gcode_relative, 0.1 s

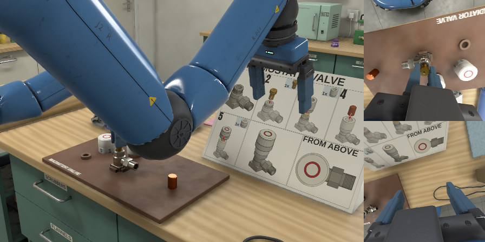R 635 -184 269, 28 2 -96, 1 -100 -2, 94. L 509 192 94, 0 0 -100, 26 96 0, 20. Camera -15 -596 503, 64 68 -36, 73 -68 1

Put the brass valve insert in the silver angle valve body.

T2 G91 G1 X0.2 Y0.0 Z-2.5 A0.0 B0.0 C0.0 S0.1
